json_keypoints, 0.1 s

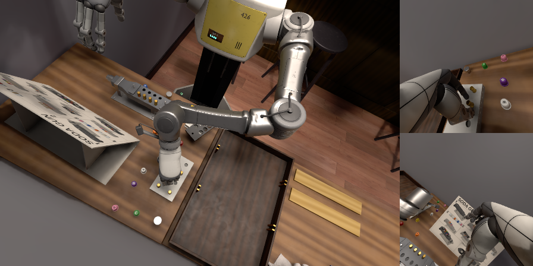R 514 -258 374, 0 0 -100, 100 0 0, 104, tips 9 -10 133, 25 112 135, 7 113 135, -11 113 131. L 717 -6 45, 0 0 -100, -87 -50 0, 11, tips 15 -31 134, 17 -70 135, 7 -47 80, -11 -44 71. Base. Camera 882 40 766, -46 1 -89, -34 92 19
{"right": {"points": [514.5, -258.3, 494.1, 452.3, -258.1, 374.3, 576.0, -258.1, 373.9], "thumb": [8.8, -10.0, 133.1], "index": [24.9, 112.3, 134.9], "middle": [6.5, 112.7, 135.3], "ring": [-11.4, 113.1, 131.3]}, "left": {"points": [717.1, -6.0, 164.9, 703.1, -13.5, 44.9, 730.3, 2.3, 44.9], "thumb": [15.3, -30.9, 134.1], "index": [16.5, -70.3, 135.4], "middle": [6.7, -46.7, 80.3], "ring": [-10.8, -43.8, 71.0]}, "base": [0.0, 0.0, 0.000]}

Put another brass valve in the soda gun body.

{"right": {"points": [514.5, -258.1, 494.0, 452.4, -258.1, 374.2, 576.1, -258.1, 373.9]}, "left": {"points": [717.1, -6.0, 164.5, 704.3, -12.7, 44.6, 729.0, 1.6, 44.5], "thumb": [15.3, -33.9, 134.1], "index": [16.5, -67.3, 135.4], "middle": [6.6, -46.8, 80.5], "ring": [-10.9, -44.0, 70.7]}, "base": [0.2, 0.0, 0.000]}
